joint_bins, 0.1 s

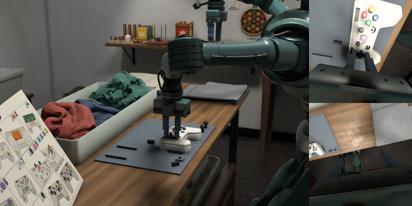R joints 122 60 -97 114 -67 102 -125, 378 -261 1129, 0 0 -100, 0 -100 0, 110. L joints 96 47 -114 115 85 -71 -23, 398 190 882, 0 0 -100, -100 2 0, 26. Torso joints 401. Base. Camera -34 1413 1381, 36 -89 -29, -93 -37 -1

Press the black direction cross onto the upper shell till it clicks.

127 129 127 129 127 127 128 255 127 128 128 128 127 128 128 1 130 128 128 128
